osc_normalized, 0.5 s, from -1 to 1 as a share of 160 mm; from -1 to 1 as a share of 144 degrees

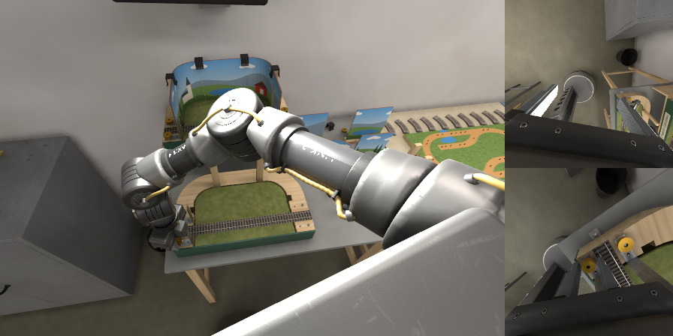R 452 64 82, -1 0 -100, 82 -57 -1, 31. L 330 401 498, 0 -1 -100, 82 -57 0, 110. Base. Head -23 52. Camera 120 -29 767, 57 -24 -79, -39 -92 0

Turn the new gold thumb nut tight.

[0.002, 0.000, 0.003, 0.005, -0.003, 0.440, 0.43, 0.000, 0.000, 0.000, 0.000, 0.000, 0.000, -1.00, 0.000, 0.000, 0.000, 0.000, 0.000]
